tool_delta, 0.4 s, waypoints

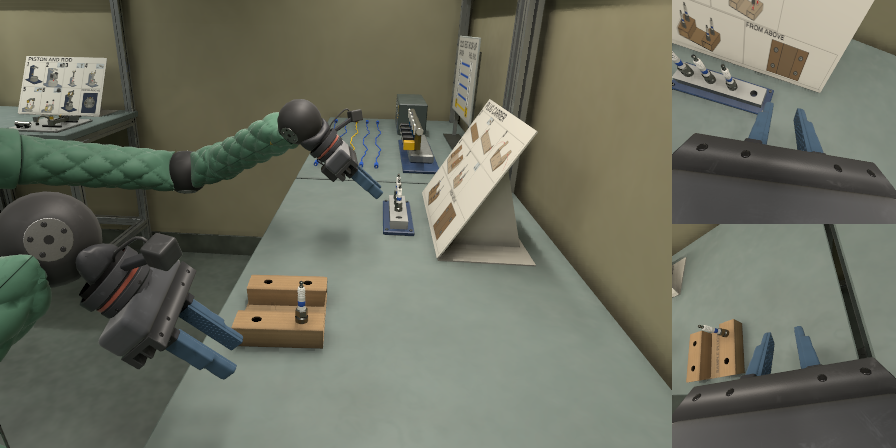R -114 331 439, 71 69 13, -1 20 -98, 30. L 88 314 971, 75 66 1, 2 -1 -100, 30. Base. Camera 430, 1 38 93, 100 -2 0

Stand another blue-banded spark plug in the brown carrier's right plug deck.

R500500500 L525396533507500494500 B500500500
